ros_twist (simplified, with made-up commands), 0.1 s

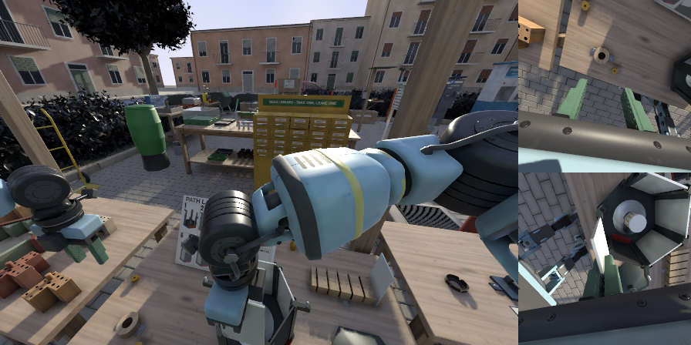R 311 44 1064, 1 -1 -100, 98 -18 1, 3. L 413 428 1050, 1 0 -100, -4 -100 0, 50. Base. Camera 150 4 1433, 88 3 -47, 4 -100 0

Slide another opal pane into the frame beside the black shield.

right_twist: {linear: {x: -0.004, y: 0.000, z: -0.051}, angular: {x: 0.00, y: 0.00, z: 0.00}}
right_gripper: {position: 0.000}
left_twist: {linear: {x: 0.000, y: 0.000, z: 0.000}, angular: {x: 0.00, y: 0.00, z: 0.00}}
left_gripper: {position: 0.050}
cmd_vel: {linear: {x: 0.000, y: 0.000}, angular: {z: 0.00}}
